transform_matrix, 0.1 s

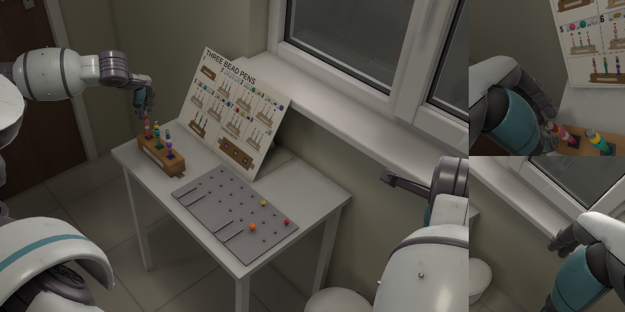R 594 -582 1175, -1 0 -100, 100 0 -1, 119, tips 21 -14 152, 30 130 154, 6 130 155. L 761 386 894, -1 0 -100, -88 -47 1, 20, tips 21 -38 153, 33 -78 154, 9 -78 154. Base. Camera -16 -640 1823, 57 47 -67, 64 -77 0
right matrix: 0.000 1.000 -0.009 0.594 1.000 0.000 0.001 -0.582 0.001 -0.009 -1.000 1.175; gripper: 0.119; thumb: 0.021 -0.014 0.152; index: 0.030 0.130 0.154; middle: 0.006 0.130 0.155
left matrix: 0.472 -0.882 -0.007 0.761 -0.882 -0.472 0.002 0.386 -0.005 0.005 -1.000 0.894; gripper: 0.020; thumb: 0.021 -0.038 0.153; index: 0.033 -0.078 0.154; middle: 0.009 -0.078 0.154
base: 0.000 0.000 0.000

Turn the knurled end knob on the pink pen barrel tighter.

right matrix: 0.000 1.000 -0.008 0.594 1.000 0.000 0.001 -0.582 0.001 -0.008 -1.000 1.175
left matrix: 0.472 -0.882 -0.005 0.759 -0.882 -0.472 0.002 0.385 -0.004 0.004 -1.000 0.888
